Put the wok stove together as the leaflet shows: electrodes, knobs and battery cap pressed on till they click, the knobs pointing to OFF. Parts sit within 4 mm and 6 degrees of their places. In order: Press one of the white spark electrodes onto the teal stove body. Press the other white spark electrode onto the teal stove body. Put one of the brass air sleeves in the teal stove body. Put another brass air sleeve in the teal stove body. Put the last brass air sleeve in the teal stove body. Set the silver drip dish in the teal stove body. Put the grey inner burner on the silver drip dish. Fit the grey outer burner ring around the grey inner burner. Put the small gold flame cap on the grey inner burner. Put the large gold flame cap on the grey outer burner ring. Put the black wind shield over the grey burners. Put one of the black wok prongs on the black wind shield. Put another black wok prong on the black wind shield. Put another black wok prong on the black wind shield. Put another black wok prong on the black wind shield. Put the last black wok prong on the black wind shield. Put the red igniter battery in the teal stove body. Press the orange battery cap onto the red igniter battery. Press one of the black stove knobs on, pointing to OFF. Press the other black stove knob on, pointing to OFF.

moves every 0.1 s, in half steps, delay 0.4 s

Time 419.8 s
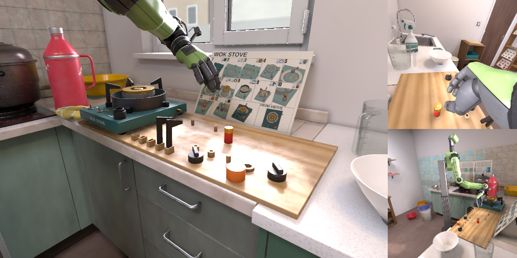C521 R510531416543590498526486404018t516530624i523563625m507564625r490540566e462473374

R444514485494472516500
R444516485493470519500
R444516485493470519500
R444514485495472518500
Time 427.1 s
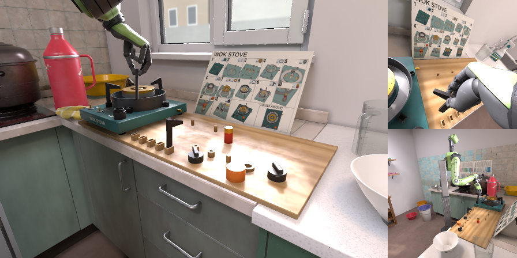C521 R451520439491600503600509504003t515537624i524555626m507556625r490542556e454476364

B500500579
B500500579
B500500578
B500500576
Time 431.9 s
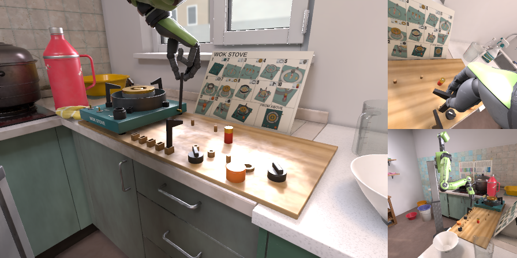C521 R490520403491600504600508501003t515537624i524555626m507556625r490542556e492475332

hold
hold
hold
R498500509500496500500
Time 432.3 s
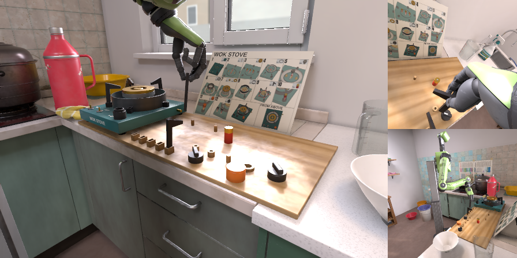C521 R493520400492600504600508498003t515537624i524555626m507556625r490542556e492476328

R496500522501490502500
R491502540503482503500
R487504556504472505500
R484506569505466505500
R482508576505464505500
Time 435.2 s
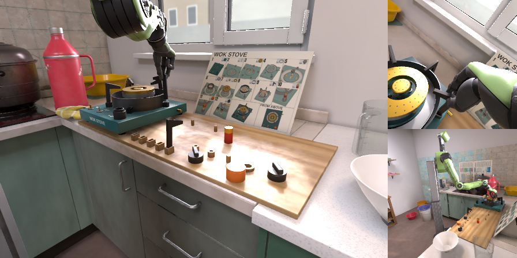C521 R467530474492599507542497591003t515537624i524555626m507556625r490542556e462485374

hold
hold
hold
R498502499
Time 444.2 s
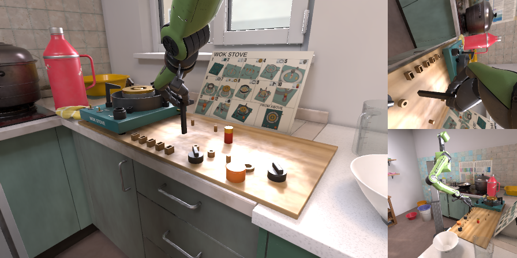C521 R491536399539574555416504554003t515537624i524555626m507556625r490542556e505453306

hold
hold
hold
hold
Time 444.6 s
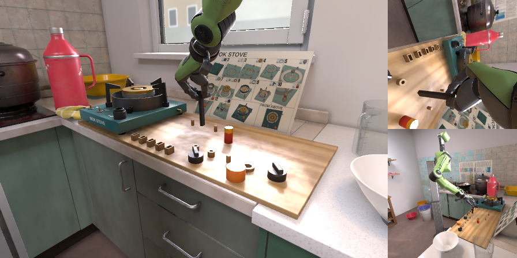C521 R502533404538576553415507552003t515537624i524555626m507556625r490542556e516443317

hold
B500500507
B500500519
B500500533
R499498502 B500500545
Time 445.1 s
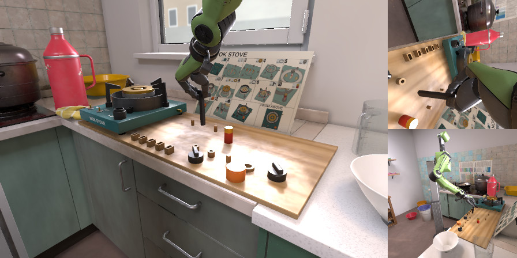C521 R502533405539576553415508552003t515537624i524555626m507556625r490542556e517443317

B500500556
B500500564
B500500570
B500500573
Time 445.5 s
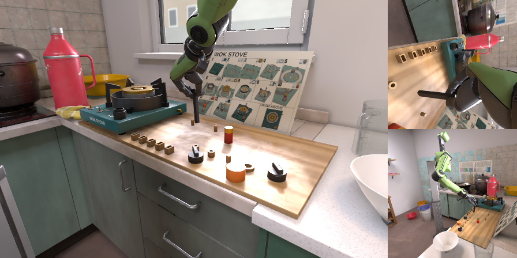C521 R496533411535576555411507546003t515537624i524555626m507556625r490542556e517443323

B500500574
R498498501 B500500571
B500500567
B500500559
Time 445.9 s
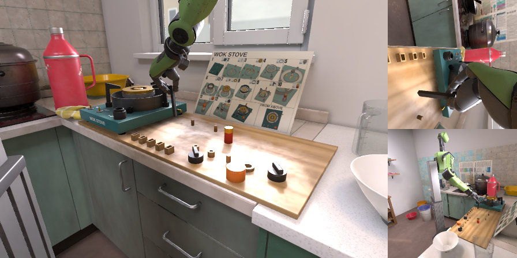C521 R477533428523576561404508527003t515537624i524555626m507556625r490542556e515443345

R499500498 B500500550
B500500539
B500500526
B500500512
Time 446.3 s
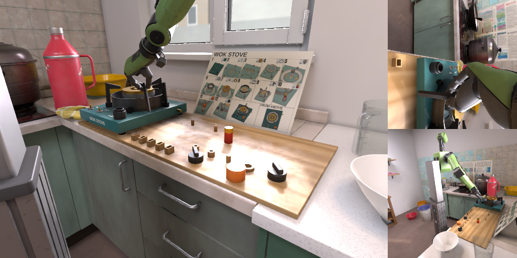C521 R456533441511576564401508509003t515537624i524555626m507556625r490542556e508443369

R502500499
hold
hold
hold
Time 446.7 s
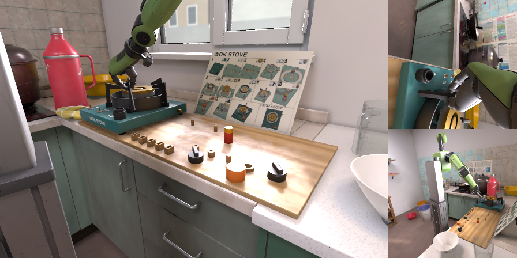C521 R441533446503576565400508496003t515537624i524555626m507556625r490542556e502443381

hold
R493490506499500502500
R490484515
R485484529505500509500
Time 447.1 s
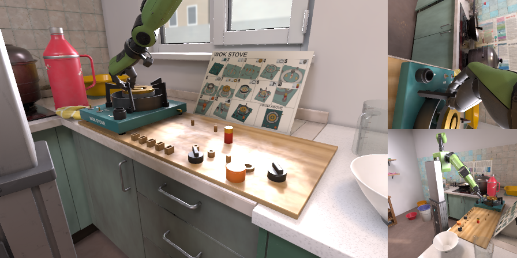C521 R441533446503576565400508496003t515537624i524555626m507556625r490542556e502443382

R482490538508504514500
R486496533510504512500
R493500521508504508500
R498502509
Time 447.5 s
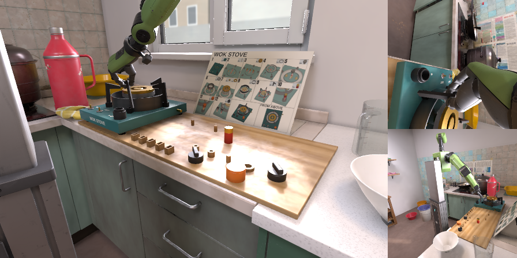C521 R439531449501576565400506496003t515537624i524555626m507556626r490542556e502442384

hold
hold
R498500501
hold
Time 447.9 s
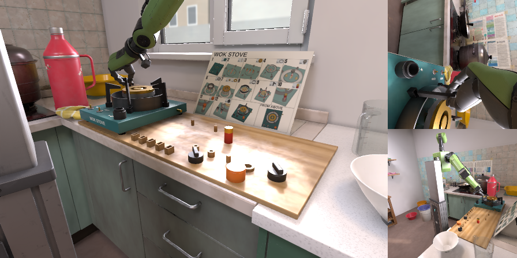C521 R437530455497572570400497499003t515537624i524555626m507556625r490542556e500447383

R498502501501498502500
R498504501502498501500
R500506500502500501500
R499504498502504501500
R498502499
hold
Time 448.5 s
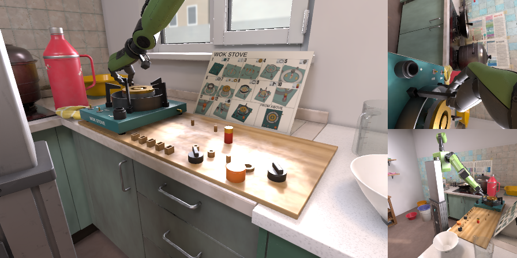C521 R437530455497571570400497498003t515537624i524555626m507556626r490542556e499448382

hold
hold
hold
hold
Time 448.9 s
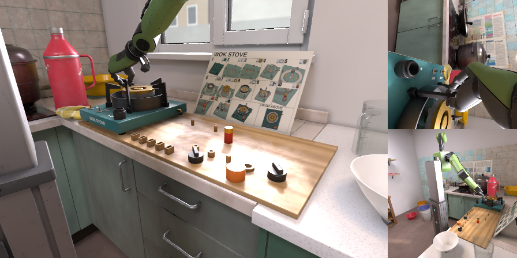C521 R437531455497570571400496500003t515537624i524555626m507556626r490542556e498450380

R498500499
hold
hold
Rt503513496r500501499
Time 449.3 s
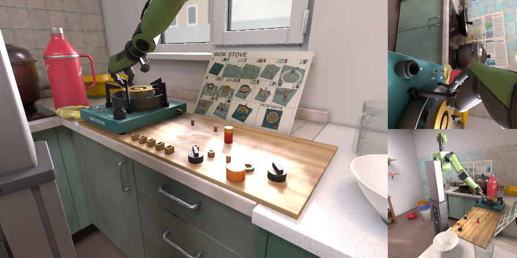C521 R437531455497570571400496500003t515537624i524555626m507556626r490542556e498450380

hold
hold
R500502500498500501500
R502504499
R501504498
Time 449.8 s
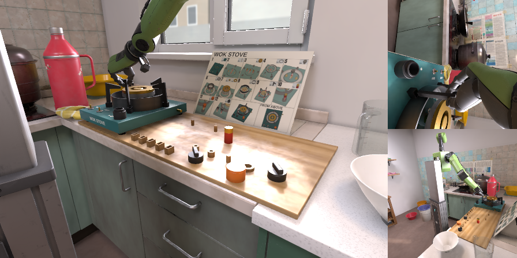C521 R437531455497570571400496500003t515537624i524555626m507556626r490543556e498450380

R501504498500502500500
R501506498502502501500
R499506498502502501500
R499506498
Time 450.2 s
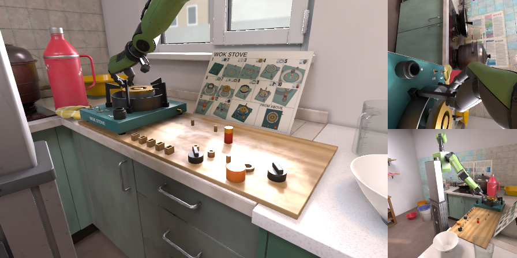C521 R437532455497571571400496500003t515537624i524555626m507555625r490543555e498451380

R499506498502502499500
R499508498502502499500t501514495
R499508498502502501500
R499508498502502501500
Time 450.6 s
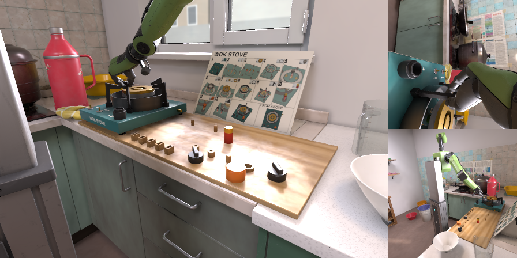C521 R437533455497570571400495501003t515537624i524555626m507555625r490543555e498452379

R501510498502504499500
R501510498
R499508496502502501500
R499508496501502502500
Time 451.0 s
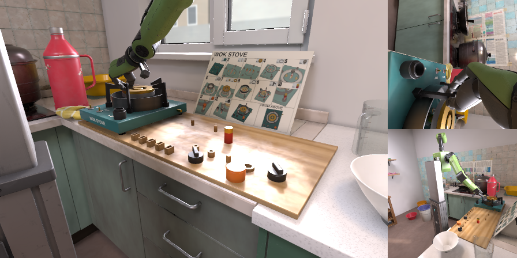C521 R437535454498569572400495502003t515537624i524555626m507555625r490543555e497455377

R499506498
hold
hold
R500502500500500500500t502510497i498493498m499495498
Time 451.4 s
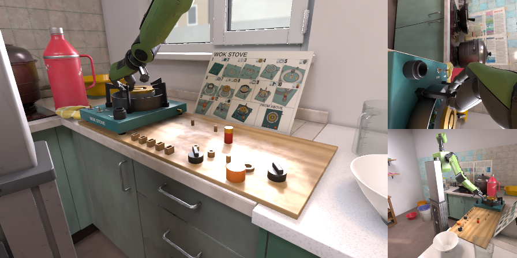C521 R438537454499568573400495504003t515537624i524555626m507555625r490543555e495457375

R499500502t501503499i500498499m500498499
Rt500499500i500501500m500501500
Rt500498500i500502500m500502500
R500494500500498500500t500497500i500504500m500503500
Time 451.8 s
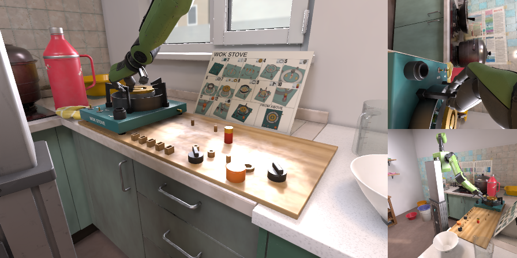C521 R437538454500568573400494505003t515537624i524555626m507555625r490543555e494458374

R500486500500494500500t500496500i500504500m500504500
R502472499500486500500t500496500i500507500m500505500r500498504
R505464496498478499500t501499500i500504500m500503500r500497506
R510464485492474500500t501492500i500510500m500510500r500498507
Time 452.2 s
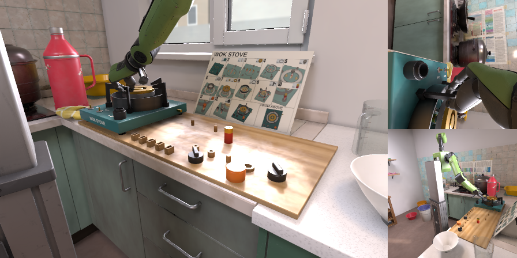C521 R437538454500568573400494505007t514534625i524556626m506557626r490543555e494458374

R518476474482478501500t501490500i500511500m500511500r500499506
R532498466474492503500t500491500r500500504
R543518461470506504500i500504499r500500503
R556530461470516504500
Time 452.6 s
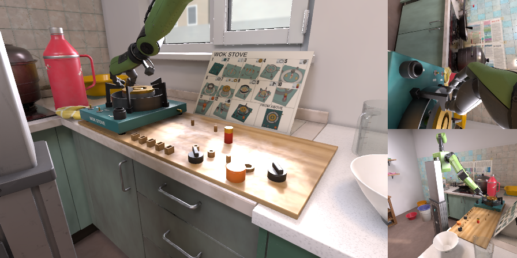C521 R437533454493569572400495495016t514531624i524562626m506562626r490541559e499451379

R565534465472522504500
R576538468474524503500
R582538468478524502500
R589536469482522501500
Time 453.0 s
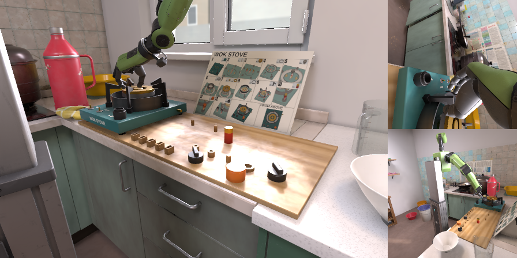C521 R445533445487582556401490491036t515521625i524573626m506573626r490540566e503439386

R591532470484520501500
R593526468485520500500
R593522468485520500500
R592518466485520500500
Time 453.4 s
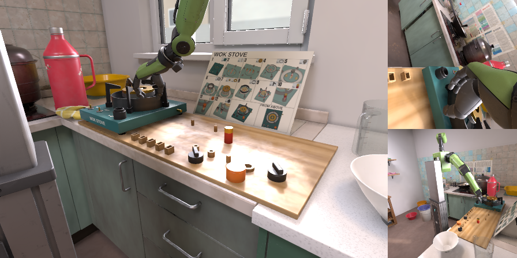C521 R463542438493591542401487511037t515521625i524573625m506573626r490541566e504439382

R591512462485520500500
R592510459485522498500
R592508457485526498500
R589510454485530498500
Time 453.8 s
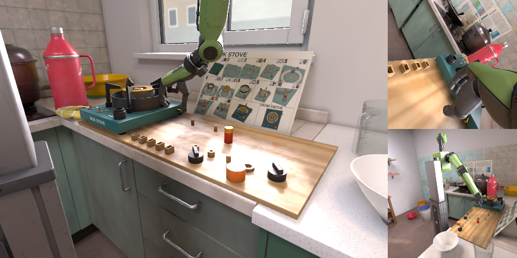C521 R483547430498595532404489527037t515521625i524573625m506573626r490541566e504440378

R586512453489532497500
R574518454492530494500
R561522458494528493500
R541520468498520494500
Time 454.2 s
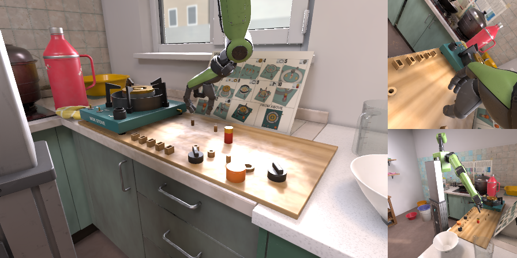C521 R504549420503598521411493545037t515521625i524573625m506573626r490541566e504441374

R521514479499512496500
R508508492
hold
hold
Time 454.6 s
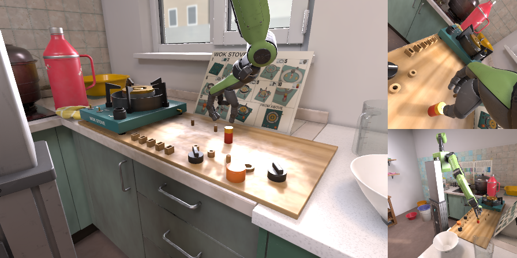C521 R520553410510599513423499563037t515521625i524573625m506573626r490541566e503446368

hold
hold
hold
R500498500
hold
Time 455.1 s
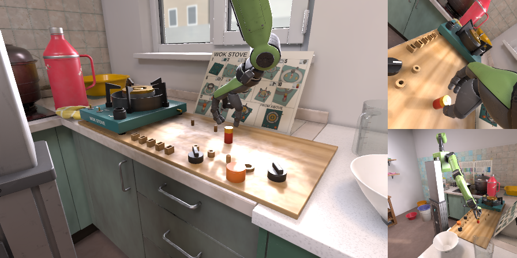C521 R521555409511599513425500566037t515521625i524573625m506573626r490541566e501448367

hold
R500500500
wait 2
R500504500500504500500
R501510502500508500500
R501518504500514500500
R501524504500518500500t500506500i500496500m500495500
R501520502500516500500m500494500
R500514500500510500500t500506500i500496500m500494500
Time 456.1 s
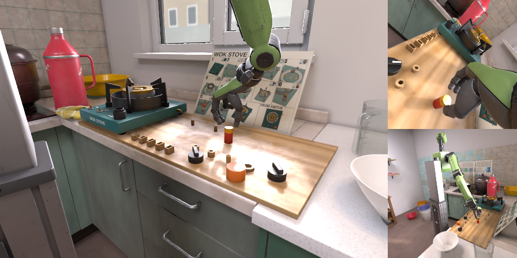C521 R522555409512599513426500567037t515521625i524573625m506573626r490541566e501449367

Rt500505500i500496500m500494500
Rt500505500i500496500m500494500
Rt500500499i500496500m500494499
Rt500499499i500496500m500499499
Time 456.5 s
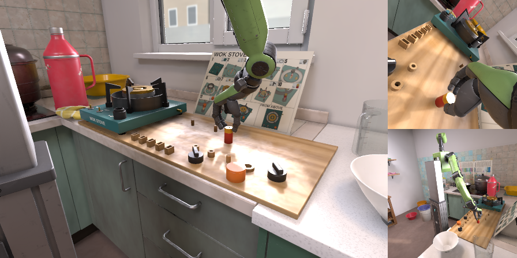C521 R522559409513599511434500575028t515526625i524569625m506568626r490541566e499453366

Ri500496500
Ri500495500
Rt500500501i500495500
R500494500500496500500t500507499i499498499m500496499r500500499
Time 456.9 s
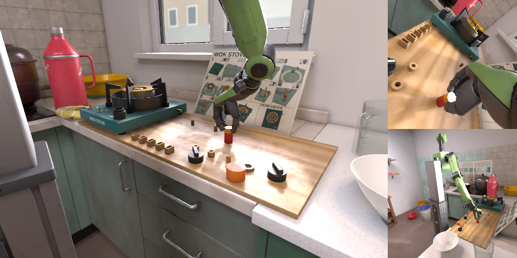C521 R522560409513599511435500576022t515527625i524565625m507564626r490541566e498454366

R497488503500492500500t501515496i498495498m499493497r500500497
R483484515498490501500t502522493i498493497m499491496
R465482531494490500500t502516495m500493497r500500497
R440488546491496498500t501512497i499494498m500494498r500500497
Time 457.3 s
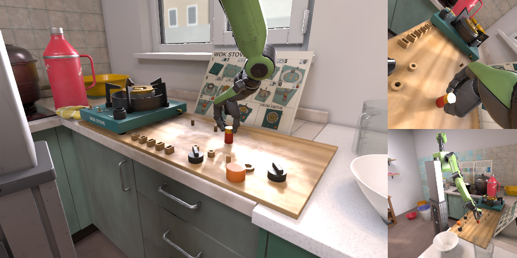C521 R522560409513599511435500576022t515525625i524561626m506564625r490541566e498454366

R417496553489502497500t501514496i499493497m500493497
R403496548491508496500t501516495i499492497m500492497r500500497
R399494541493510496500t501518495i499491497m500491497
R398490537494510493500r500501497
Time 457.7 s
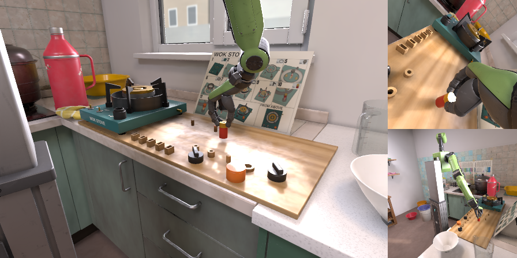C521 R517557414513599509430502571018t515529624i523562625m506563625r490541562e501449368

R397484531498512492500r500501497
R396478529500514492500m499491496
R398472529504514491500
R399466525506514492500r500501499
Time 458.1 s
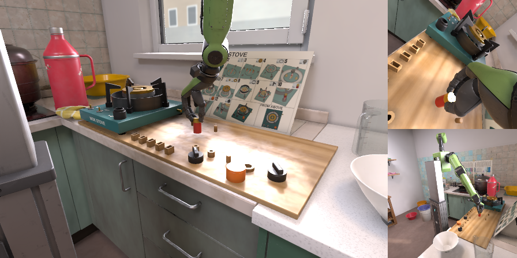C521 R496556424516599501434510575018t515529624i524562625m507563625r490541559e504442373

R402462521509514493500
R405458518509514493500
R405454517509514493500
R405452517509516493500
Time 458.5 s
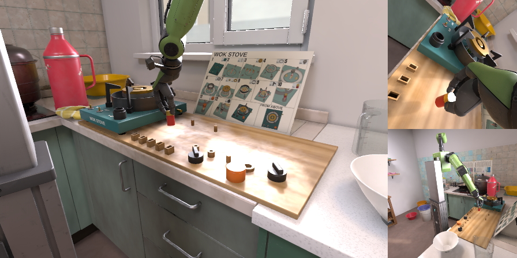C521 R473551430523597500443513581018t515529624i524561625m506562625r490542556e504441377

R407456516507516494500
R412470519503516497500
R419486521498514499500
R440500517496510499500
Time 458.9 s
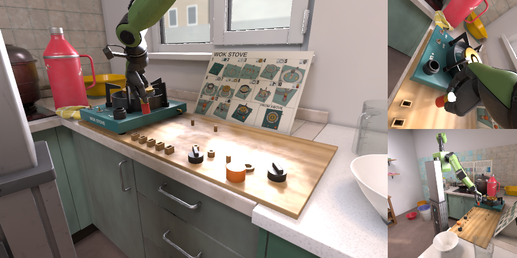C521 R453541434528596503453511588018t515529624i524561625m506562625r490543556e501448375

R464508512496506501500
R485508506
hold
R502500499500500500500
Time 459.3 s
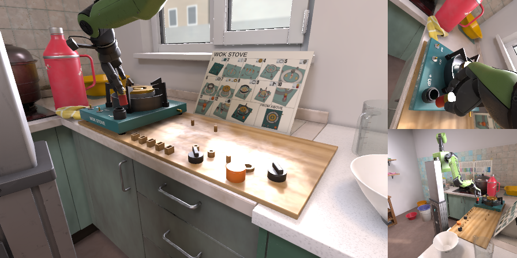C521 R434535438530595501464511593018t515529624i524561625m506562625r490543556e486468369

hold
R498500501
R498502501497498497500
R498506499496498495500
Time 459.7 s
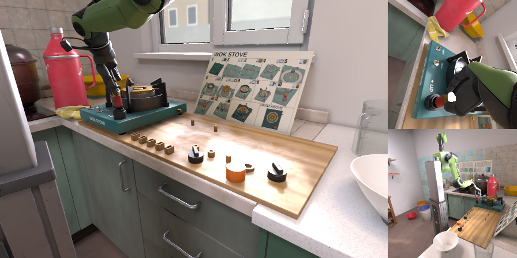C521 R431537439530595499465512593018t515529624i524561625m506562625r490543556e480474369

R498508499496498495500t500518494r500501500
R499508498497498497500
R498508501
R499508502
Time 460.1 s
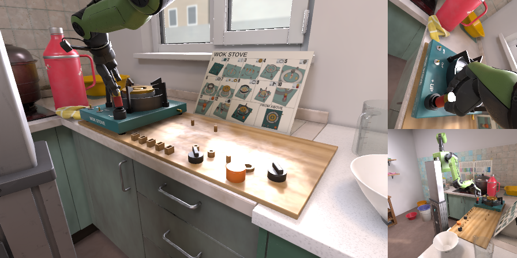C521 R431537439532595498465514593018t515529624i524561625m506562625r490543556e479474369

R498506501501498502500
R500504500504496505500
R503506497507494509500
R507506494508492512500
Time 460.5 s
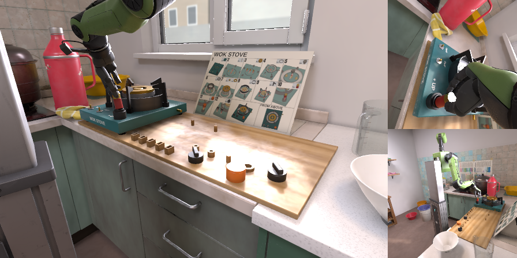C521 R431539439533594497464516592018t515529624i524561625m506563625r490543556e477476369

R507504494508492512500
R507504494507492510500
R505508496505494509500
R501510498502496506500
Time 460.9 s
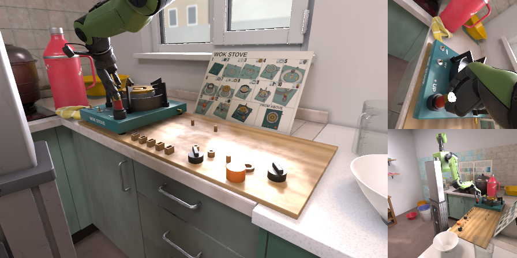C521 R431541439529596501460511591018t515529624i524561625m506563625r490543556e479475368

R501510498501498504500
R502510499501498504500
R502510499
R500510500
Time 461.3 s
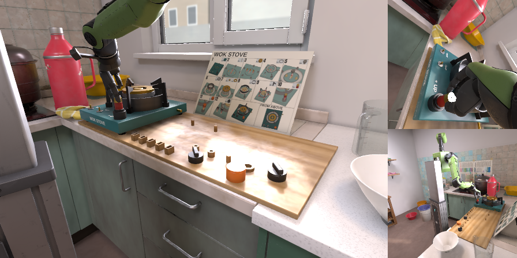C521 R432542439522597507455504589018t515529624i524561625m506563625r490543556e484470366

R500510500t499511497i498494499m500494498
R500510500
R500510500i499494498
R500512500500498500500
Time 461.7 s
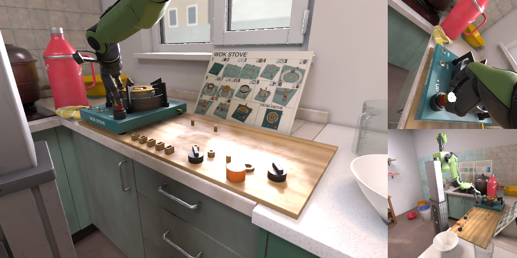C521 R432544438520598507454502589018t515529624i524561625m506563625r490543556e484470365

R500510500
R500508500
Rt501514496
Rt501516495m500493497
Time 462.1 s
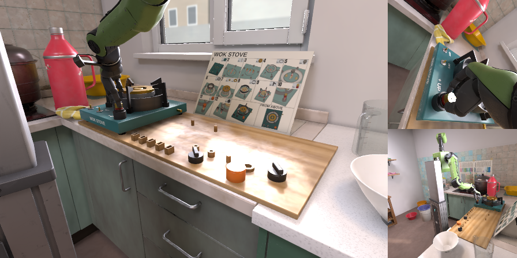C521 R432547438519598507454503589019t514528624i524561625m506563625r490543556e483471365

R502504501t502518495i498493498m500492497
Rt502519494
Rt501514496i499495498m500494498
R500502500t500505499i500498499m500498499
